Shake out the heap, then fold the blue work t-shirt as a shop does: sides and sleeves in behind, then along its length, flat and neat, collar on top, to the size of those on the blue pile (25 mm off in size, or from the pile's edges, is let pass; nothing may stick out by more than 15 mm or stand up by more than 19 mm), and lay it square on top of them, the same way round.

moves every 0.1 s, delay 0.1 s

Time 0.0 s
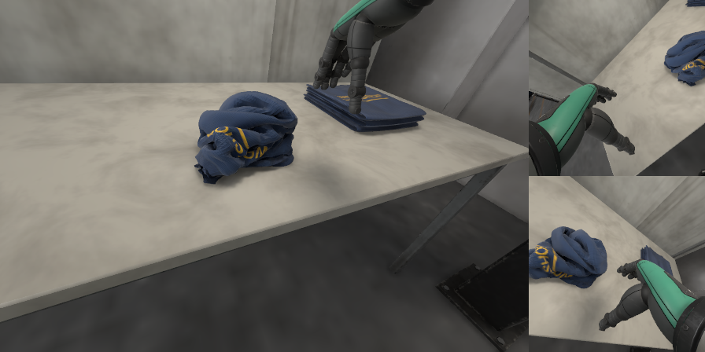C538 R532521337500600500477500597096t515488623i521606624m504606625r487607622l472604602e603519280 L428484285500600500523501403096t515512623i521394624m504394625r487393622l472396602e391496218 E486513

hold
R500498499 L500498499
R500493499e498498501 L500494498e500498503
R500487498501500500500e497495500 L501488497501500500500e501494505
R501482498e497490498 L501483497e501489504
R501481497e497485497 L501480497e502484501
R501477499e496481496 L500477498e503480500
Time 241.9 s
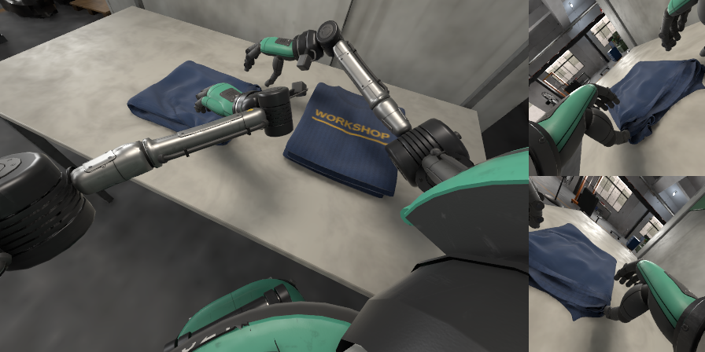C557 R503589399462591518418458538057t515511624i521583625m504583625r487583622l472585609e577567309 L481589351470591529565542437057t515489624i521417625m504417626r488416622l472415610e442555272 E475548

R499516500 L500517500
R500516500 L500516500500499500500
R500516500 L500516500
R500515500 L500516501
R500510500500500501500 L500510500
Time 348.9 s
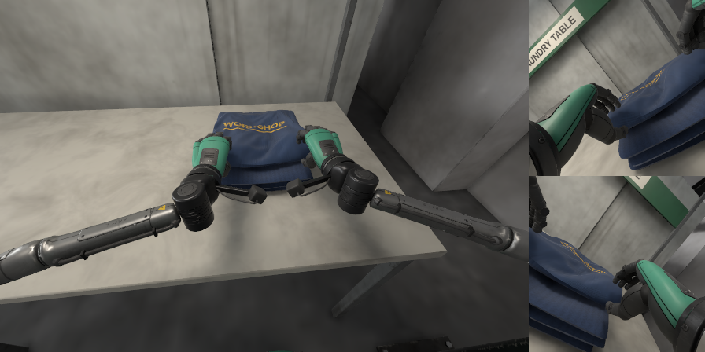C546 R528586359486574566485433572039t515520624i521574626m504574625r488574622l472577610e614563267 L478586352500574567501567426040t515481624i521426626m504426625r487425621l473423610e401569262 E494536

R499507505497500499500 L500507502
R499506503 L501505502
R500505502 L500506501
R500505501 L500506502
R500505502 L499506502
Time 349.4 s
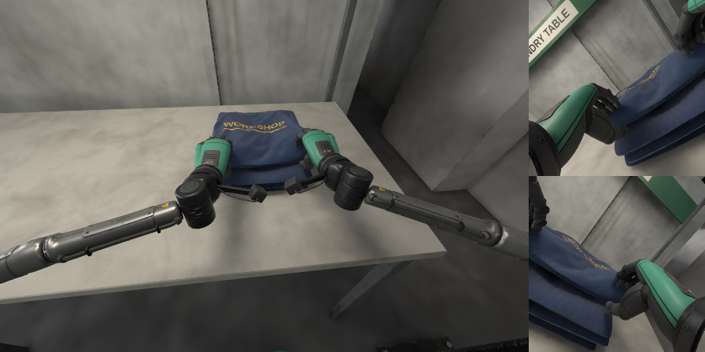C545 R528590361487576563484436575039t515520624i521574626m504574625r488574622l472577610e612564268 L478590353500577564501564423040t515481624i521426626m504426625r487425621l473423609e402569263 E494536

R500505502 L500505502
R500503501
hold
R500500500
hold
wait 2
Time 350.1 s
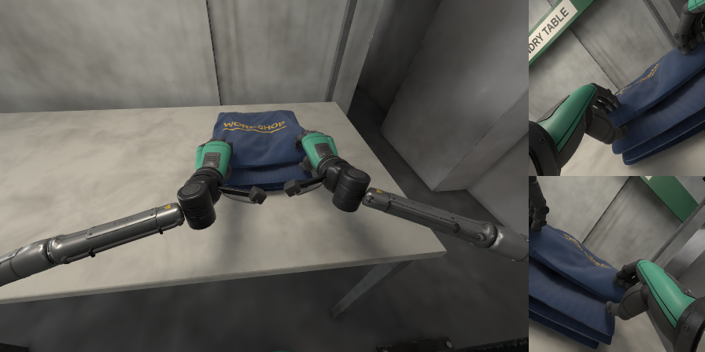C545 R528591362487576563484435575039t515520624i521574626m504574625r488574622l472577610e611565268 L478592354500576564501564424039t515480624i521426626m504426625r487425621l473423609e402570263 E494536

R500500501t500505500i500494500m500495500r500495500l500496500 L500501501t500495500i500506500m500505500r500505500l500504500
R500501502 L499501502
R499501503t500505500i500494500m500495500r500495500l500496500 L499502503t500495500i500506500m500505500r500505500l500504500
R499501503t500504500i500494500m500495500r500495500l500495500 L499501503t500496500i500506500m500505500r500505500l500504500
R500501503t500504500i500494500m500495500r500495500 L500501503t500496500i500506500m500505500r500505500l500504500
R500502503t500504500i500494500m500495500r500495500l500495500 L500501503t500496500i500506500m500505500r500505500l500505500
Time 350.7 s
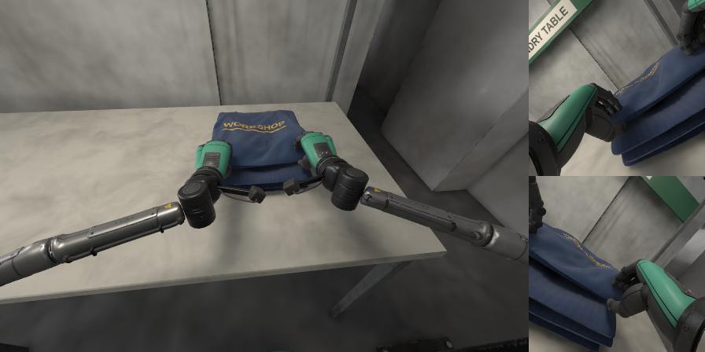C545 R528592363487576563484435575025t515526624i521566626m504567625r488567622l472571610e611566269 L478592355500576564501564424025t515474624i521434626m504433625r487433621l472429610e402570263 E494536

R500502503t500504500i500494500m500495500r500495500l500494500 L500502503t500496500i500506500m500505500r500505500l500505500
R500502502t500504500i500494500m500495500r500495500l500494500 L500502503t500496500i500506500m500505500r500505500l500506500
R500502502t499504500i500493500m500494500r500495500l501494500 L500502503t500496500i500507500m500506500r500505500l500506500
R499502503t499505500i500493500m500494500r500495500l501494500 L500502503t500496500i500507499m500506500r500505500l500506500
R499502503t500505500i500492499m500494499r500494500l500494500 L500502503t500495500i500508499m500506500r500505500l500506500
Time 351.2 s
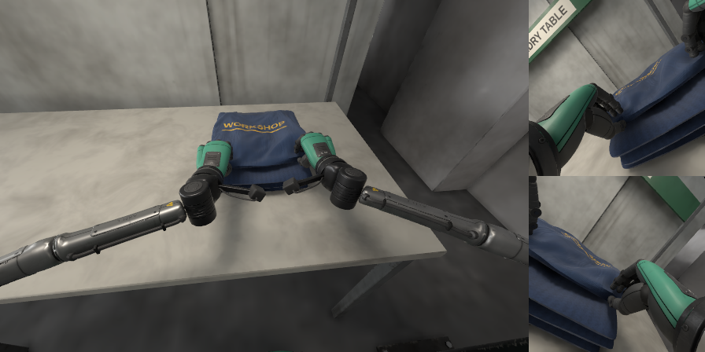C545 R528593364487576563484435575012t515532625i521557626m504559626r488559622l472562610e610566269 L478593357500576565501565424012t515469625i521443626m504441626r487440621l472438610e403570264 E494536

R500502503t500505500i500492499m500494500r500494500l500494500 L499502503t500495500i500507499m500506500r500505500l500506500
R500502503t500506500i499492498m500494500r500494500l500494500 Lt500494500i500506499m500506500r500505500l500506500
Rt500507500m500494500r500494500l500494500 L499502502t500493499i500507498m500507499r500505500l500506500
Rt500503499i499496499m500493499r500494500l500494499 Lt499497499m500508499r500505500l501506500
R500501501t502518494i499489496m500494497 Lt501483495i499510497m501506497r500506500l501505499
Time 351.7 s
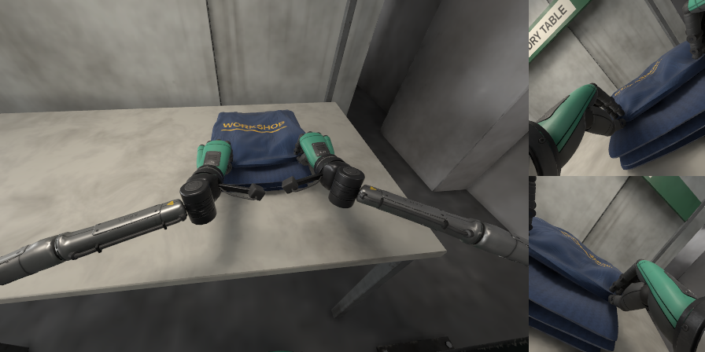C545 R527593366487576563484435575003t514534626i521551626m504552627r488550622l472552610e609567270 L478594358500576565501565424004t515466625i522448626m503447627r487448622l472447610e403570264 E494536

Rt504532486i498482492m501490494 L500502501t503469487i497517493m501510494
Rt506543478i497476488m502488493 L500502501499500501500t505458479i497522489m502513492
hold
Lt504460479i495522489
hold
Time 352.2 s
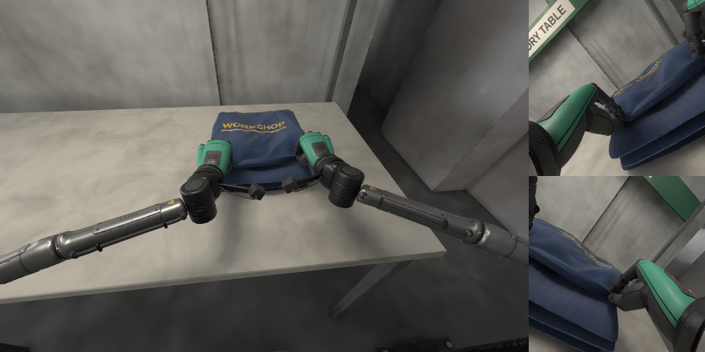C545 R527593366487576563484435575000t516536625i521551626m509551627r488547622l472549609e609567270 L478594358499577564500564423000t516463625i521449626m509448626r487452622l473451609e403570264 E494536

hold
R501500499499501500500 L500500499500500499500
R501499497 L500499497
R501499496 L500499495
R501499495 L501500494
R501499495 L501500494
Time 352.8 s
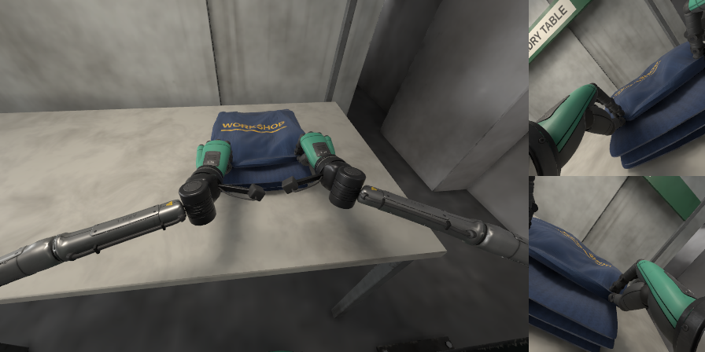C546 R528593364488577563485436575000t516536625i521551626m509552627r488547622l472549609e610567269 L478593356500576565501565424000t516463625i522449626m509448626r487452622l473451609e403570263 E494536

R500499495e503496499 L501500494
R500500495 L500500495
R501500495 L500500495
R501501494 L500500495
R501499494 L501500494
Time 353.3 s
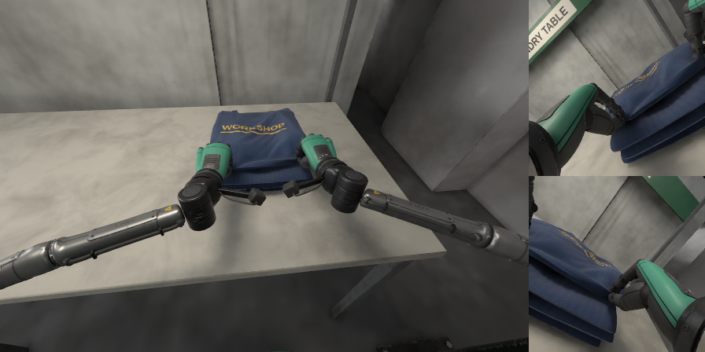C545 R528593362488577563485436575000t516536625i521551626m509552627r488547622l472549609e611566269 L478593354500576564501564424000t516463625i522449626m509448626r487452622l473451609e402570263 E494536

R500499494 L501500495
R500499495 L501500495
hold
L500500498
R500500500
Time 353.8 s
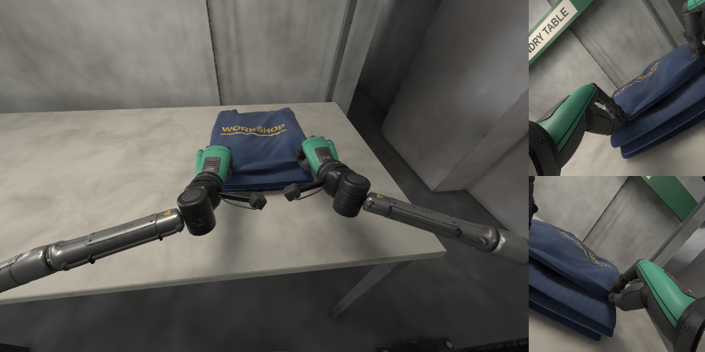C545 R528593360488577563485436575000t516536625i521551626m509552627r488547622l472549609e612565268 L478593352500576564501564424000t516463625i522449626m509448626r487452622l473451609e402571262 E494536

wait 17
R500500499
R500499498 L500499498
R501499496 L500498496
R501498494 L500498494e497497501
R501498494500500501500 L501498494
R501498494 L501498494
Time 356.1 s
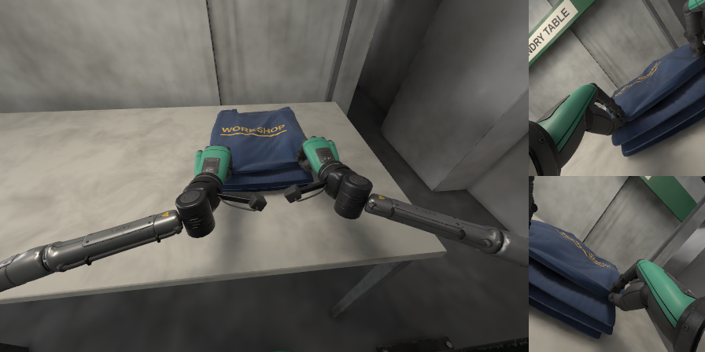C546 R528592358488577563485436575000t516536625i521551626m509552627r488547622l472549609e613565267 L478592350500576564501564424000t516463625i522449626m509448626r487452622l473451609e401570262 E494536

R501498495 L501498495
R500499494 L500499495
R500500495 L500500495
R500500495 L501501495
R501500495 L501501495
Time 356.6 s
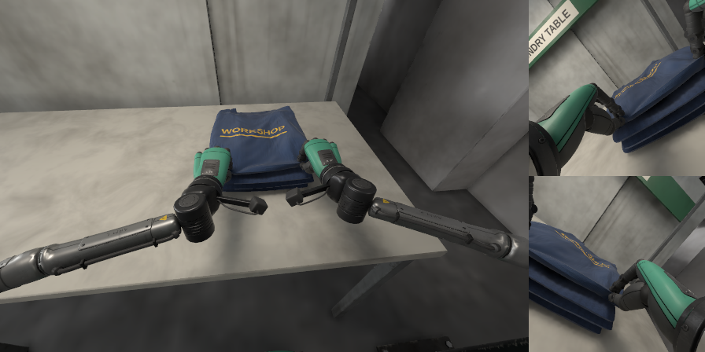C546 R529592355487577563486436575000t516536625i521551626m509552627r488547622l472549609e614564266 L479592348500576564501564424000t516463625i522449626m509448626r487452622l473451609e401570261 E494536

R501501494 L501500495
R501501495 L500500495
R500501495 L500501495
R500500495 L500501495499500500500
R500500496
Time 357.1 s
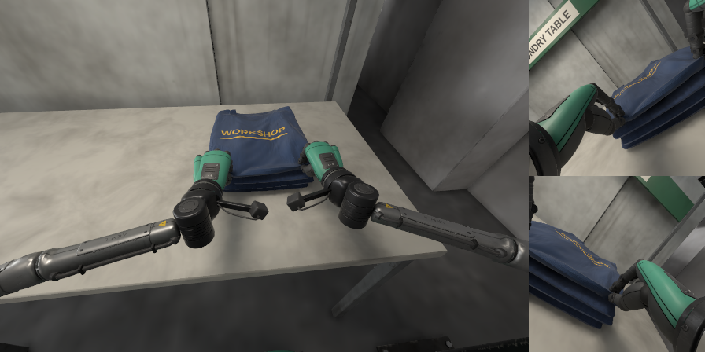C546 R529592353487577563486436575000t516536625i521551626m509552627r488547622l472549609e615564264 L479592345500576564501564424000t516463625i522449626m509448626r487452622l473451609e400570260 E494536

L500500498
hold
hold
hold
hold
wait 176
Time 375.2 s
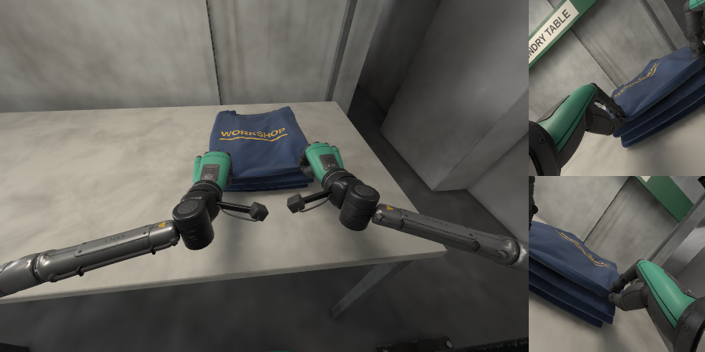C546 R529592352487577563486436575000t516536625i521551626m509552627r488547622l472549609e615564264 L479592345500577564501564423000t516463625i522449626m509448626r487452622l473451609e400571260 E494536

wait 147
Ri497477489
Rt504535483i497480491m496491495r500503500l499502501 L500500499t504467483i497519491m496510494r500498500l499497501
R501499499t501514494i499497498m495503498r499511501l498510502 L500499499t501487494i499500499m495497498r500492500l498491502
R501498498t500491499i499514500m497516499r499520500l499520501 L500498498t499509499i499486500m497487499r500483500l499481501
R500498498t500483500i499519500m499517499r500520500l501521500 L500498498t499518501i499482500m499483499r500482500l500479500
R500498498t500480500i499519499m500516499l502514499 L500498498t499521501i499481499m500485499r501488499l501488499
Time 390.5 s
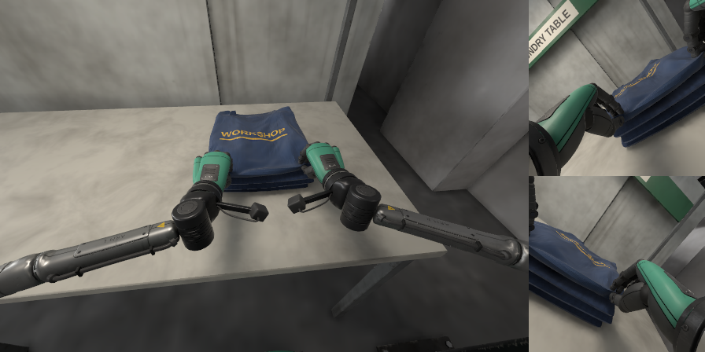C546 R529592352487577563485436575009t515535624i521558626m504561626r487562622l471564611e615564264 L479592344500577564501564423009t515464623i521441626m504439625r487440622l471437610e400571260 E494536

R500498498t500489500m500508499r501507499l502507499 L500498498t500511501i500490499r501491499l501492499
R500498498t500497500i500504499m500503500 L500497498t500503500m500497500
R500498498t500501500 Lt500499500r500496500
R500498498i501499500 L501498499i500501500
R500498498t500501500m500499500 L501498498
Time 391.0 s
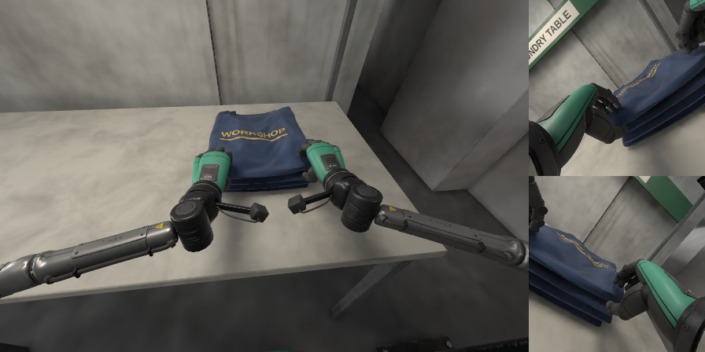C546 R529591351487577563485436575037t515521624i521573625m504573625r488572621l473574609e616563263 L479591343500577564501564423036t515479624i521428625m504428625r488428621l472426609e400570260 E494536

R500498498 L501497498
R501498498 L500498498
hold
hold
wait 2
R500498497 L500498497
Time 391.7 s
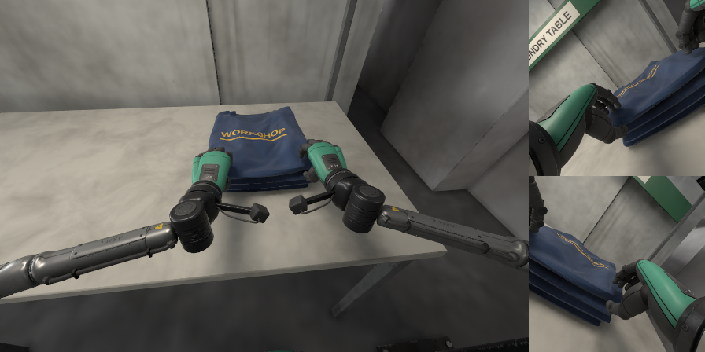C546 R529590350487577563485436575036t515522624i521572625m504572625r488572621l473574609e616563263 L479591343500577564501564423035t515478624i521428625m504428625r488428621l472426609e400570260 E494536

R500496494 L500496495501500500500
R500496492500499499500 L500496493
R501495493 L501495494
R501490496497500499500 L501490497497500501500
R501483499495500499500e502488505 L500483500495500501500e499489507
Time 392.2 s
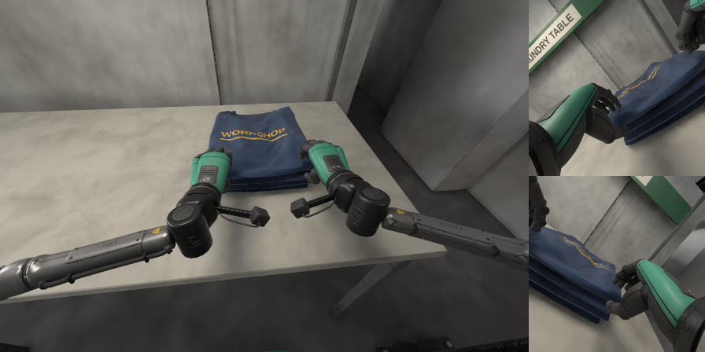C546 R530589348487577563484436575036t515522624i521572625m504572625r488572621l473574609e617562262 L480589340500577564501564423035t515478624i521428625m504428625r488428621l472426609e399570259 E494536

R500478501494500499500e501486508 L499478501494500500500
R501478501494500498500 L499478501494500500500
R501479501493500498500 L499479502493500500500
R501479502493500498500 L499479503493500500500
R501481508492501499500 L497481509492499500500
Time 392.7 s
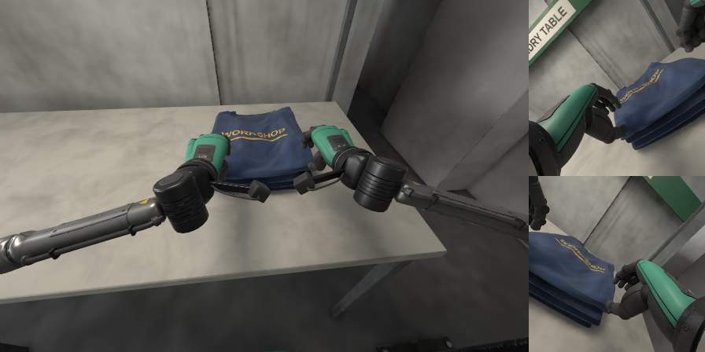C546 R530579348489584554483445582036t515522624i521572625m504572625r488572621l473574609e618556265 L479579341499583555500555417035t515478624i521428625m504428625r488427621l472426609e399565263 E494536

R501484514491501499500 L496483515491499500500
R501486519490500498500 L495485519490499500500
R501486519490500498500 L495485519490499500500
R500486519490501498500 L495485519490499500500e507485513
R500485518491501498500 L495485518490499500500e508484513
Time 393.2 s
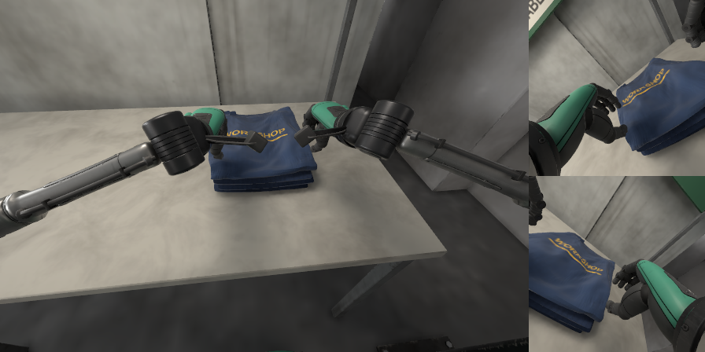C546 R531571354492591540482460590036t515522624i521572625m504572625r488572621l473574609e614553272 L477572348499591541502541409035t515478624i521428625m504428625r488427621l472426609e402560269 E494536

R501486518491501498500 L495485518490499500500e509485513
R501486518490501498500 L495486518490499500500
R501486519490500498500 L495485519491499499500
R500486518491500498500 L495486518491499499500
R501491511 L496491512
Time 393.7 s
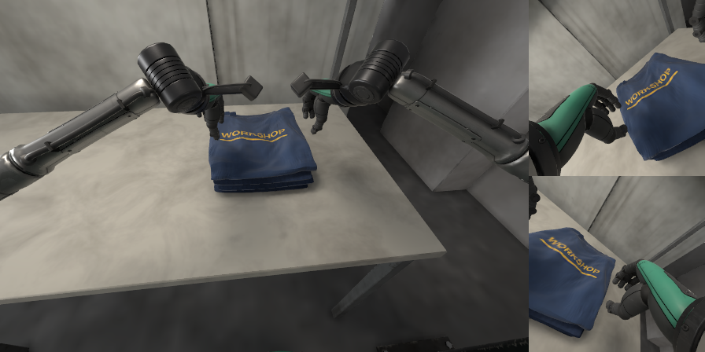C545 R531565363496597523482476595036t515522624i521572625m504572625r488572621l473574609e606551282 L475565356499597524504524403035t515478624i521428625m504428625r488427621l472426609e407553276 E494536

R500496504498501500500
hold
R500499499
hold
Rt504502501i500504501m500501500
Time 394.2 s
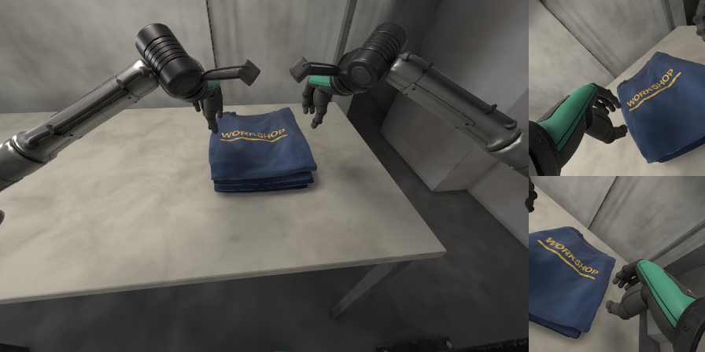C545 R531564365496598520482480596036t515522624i521572625m504572625r488572621l473574609e603550285 L474563358499598521504521402035t515478624i521428625m504428625r488427621l472426609e409551278 E494536

Rt528516498i501521500m499514503r499505501l499501500
Rt548536485i503545491m499541502r498522502l497508499
Rt546554468i504558477m500558492r497543496l493521495
Rt519561457i504544476m501558478r496556483l490536486
Rt494549463i502523484m501536480r497543480l492535482
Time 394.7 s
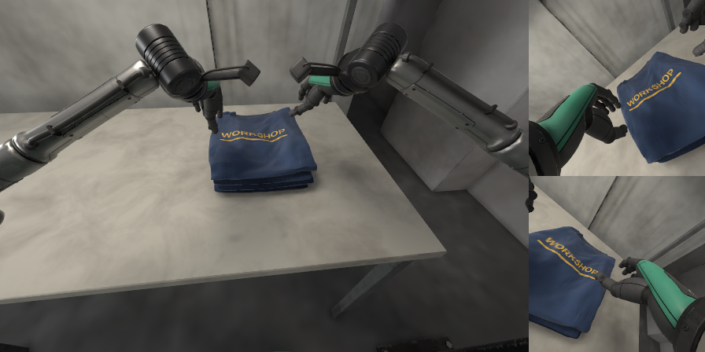C545 R531564365496598520482480596045t569565604i525626612m504623624r485606621l468589607e603550285 L474563358499598521504521402035t515478624i521428625m504428625r488427621l472426609e409551278 E494536

Rt486528479i501509492
Rt491511492i501506494m500508493r500510491l498509492
Rt494503500m500506494r500507493l499505495
R499505501502500500500t496502500r500506494l499504495
R496515503504500501500t497501500l499503496
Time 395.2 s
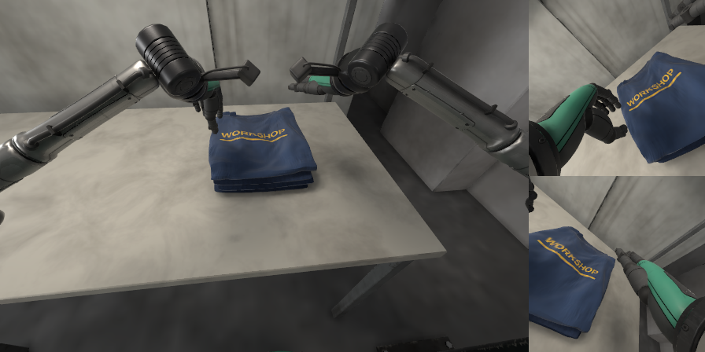C545 R531564365496598520482479596030t557603575i527643597m504652603r483643599l461621588e603550285 L474563358499598521504521402035t515478624i521428625m504428625r488427621l472426609e409551278 E494536

R493524504505500501500
R492527505506500501500
R492526505507500501500
R492526505507500501500e500511496
R492526505507500501500e499510497
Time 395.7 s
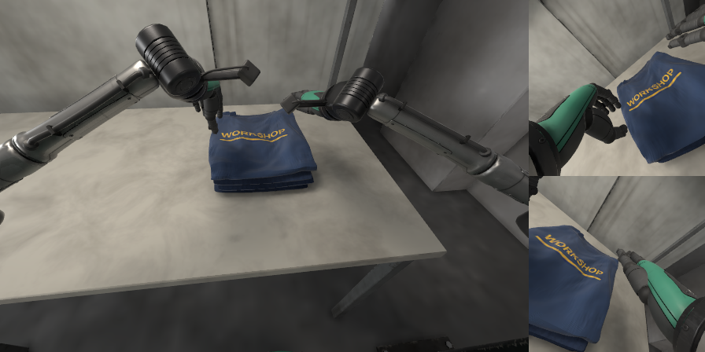C545 R528575368495595530483470594029t555604574i527644597m504653602r483645597l460623585e603555283 L474564358499598521504521402035t515478624i521428625m504428625r488427621l472426609e409551278 E494536

R493527506507500501500
R493526506507501502500
R493526505506501502500
R494524504505500501500
R496520503
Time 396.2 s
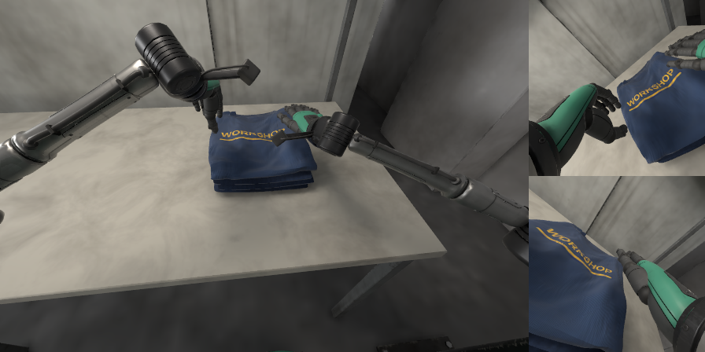C546 R524588371493591540485459590029t555604574i527644597m504653602r483645597l460623585e602561281 L474563358499598521504521402035t515478624i521428625m504428625r488427621l472426609e409551278 E494536

R499516502
R500514501
R500514500
R500514500
R500515500
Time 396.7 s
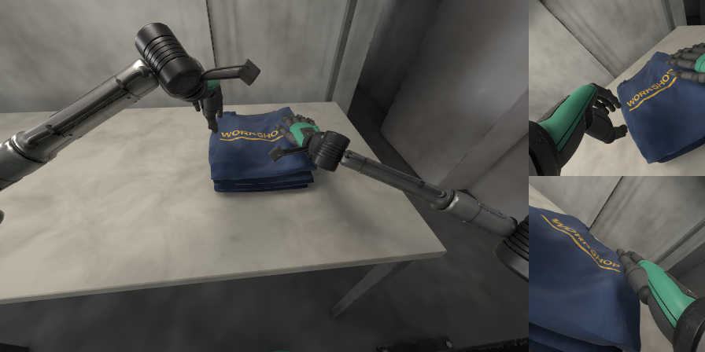C546 R523596372493591542484458589029t555604574i527644597m504653602r483645597l460623585e601565280 L474563358499598521504521402035t515478624i521428625m504428625r488427621l472426609e409551278 E494536

R500514501
R500512500
R500506500
hold
hold
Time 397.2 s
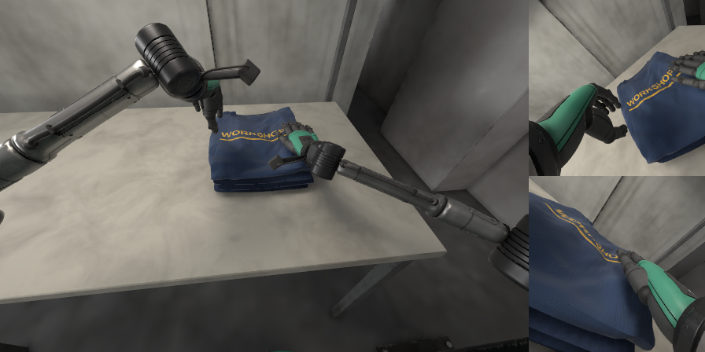C545 R523602372493591542484458589029t555604574i527644597m504653602r483645597l460623585e600568279 L474563358499598521504521402035t515478624i521428625m504428625r488427621l472426609e409551278 E494536

hold
R500501500
R500503500
R500505500
R500505500e500499501
R500506500500501500500
R501505500
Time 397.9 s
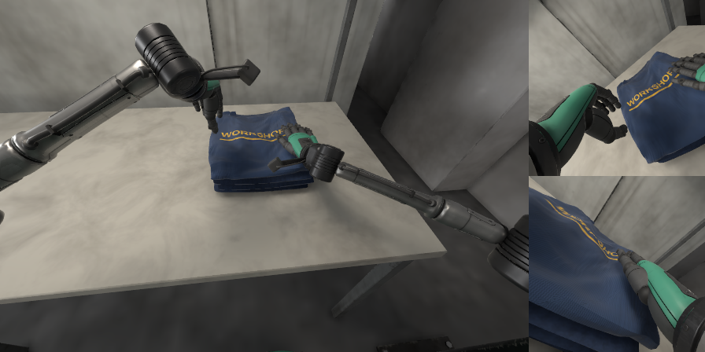C546 R523604372493591542484458589029t555604574i527644597m504653602r483645597l460623585e600568279 L474563358499598521504521402035t515478624i521428625m504428625r488427621l472426609e409551278 E494536

R500506499
R500505499
R500506500
R500506500
R500506500
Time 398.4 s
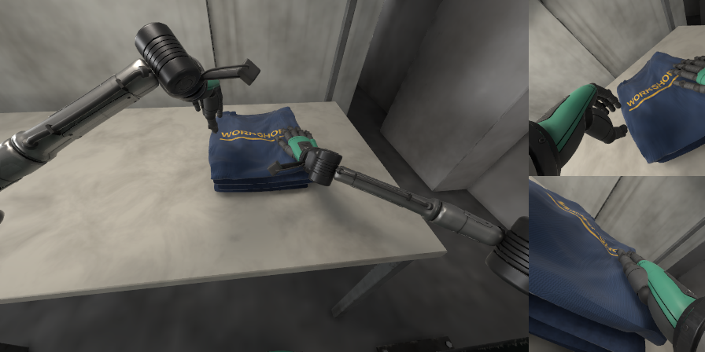C546 R523607373493591542485458589029t555604574i527644597m504653602r483645597l460623585e599569279 L474563358499598521504521402035t515478624i521428625m504428625r488427621l472426609e409551278 E494536

R500505500
R500505500
R500506499
R500506499
R500506500
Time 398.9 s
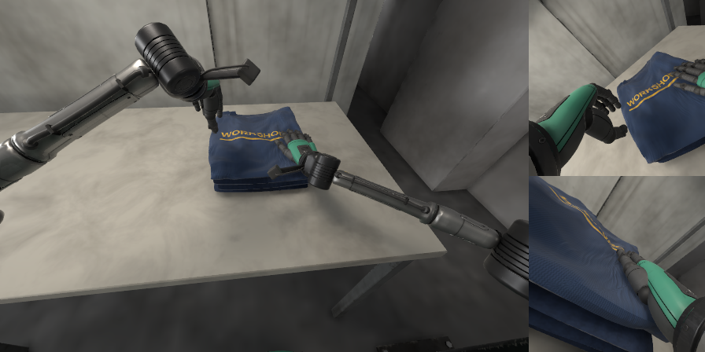C546 R523609372493591542485458589030t555604574i527644596m504653602r483645597l460623585e599570279 L474563358499598521504521402035t515478624i521428625m504428625r488427621l472426609e409551278 E494536

R500507500
R500508500i499499501
R501507500
Ri500498502r500499501
Rt501500500
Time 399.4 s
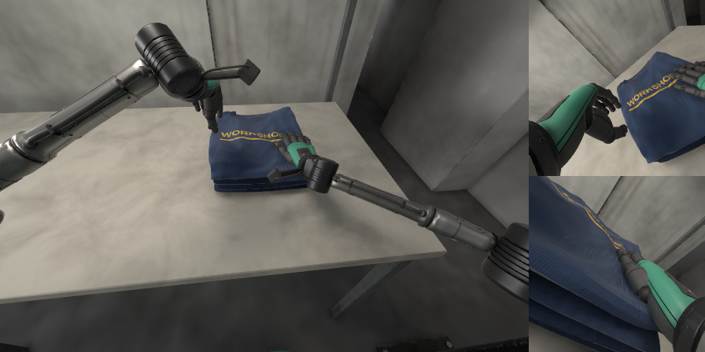C545 R523611373493590543485457589031t555604574i526644596m504655600r483646596l460623585e598571278 L474563358499598521504522402035t515478624i521428625m504428625r488427621l472426609e409551278 E494536

Rm500498502r499499502
Rm500498503
Ri500498502m500497503
Rt501500500i500498503r500499500
hold
Rt501499500m501497503r500500499
